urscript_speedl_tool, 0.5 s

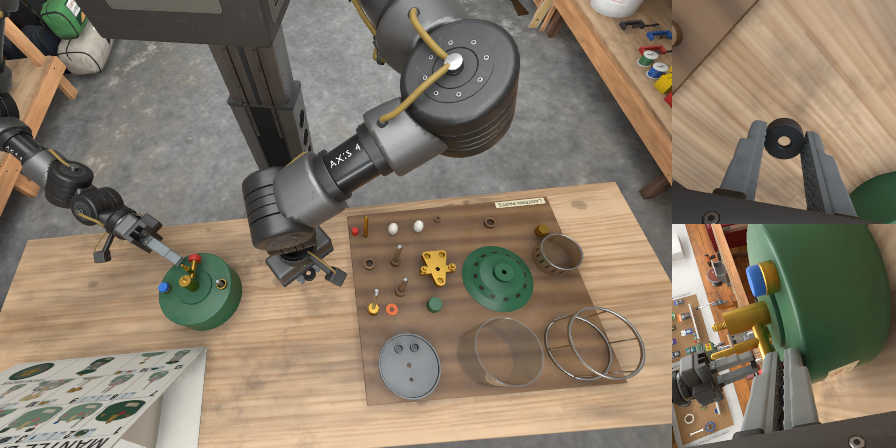R -395 650 250, 81 30 -51, -25 96 16, 3. L -97 625 206, 0 100 0, -78 0 -62, 28. Base. Camera 735, -6 89 45, 100 6 0

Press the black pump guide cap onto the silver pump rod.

speedl(in_tool([0.000, 0.000, 0.000, 0.00, 0.00, 0.00]), a=5) # right
rq_move(239) # right
speedl(in_tool([-0.157, 0.209, -0.035, 0.00, 0.01, -0.51]), a=5) # left
rq_move(255) # left
set_base([0.000, 0.000, 0.000])
